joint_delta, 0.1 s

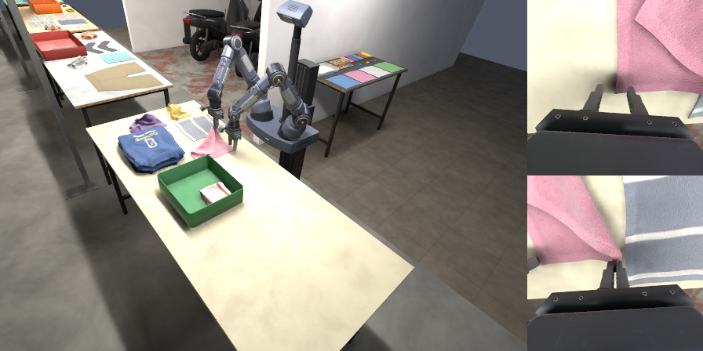R joints -10 28 -4 114 -26 44 27, 410 -183 79, 0 0 -100, 0 -100 0, 4. L joints -31 45 -8 104 -14 40 32, 423 16 50, 0 -7 -100, -9 -99 7, 44. Torso joints 486. Base. Camera 1271 1194 1045, -53 -55 -64, -76 64 8

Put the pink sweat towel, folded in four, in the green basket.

R500500500500500499499498 L500502500500500498501500
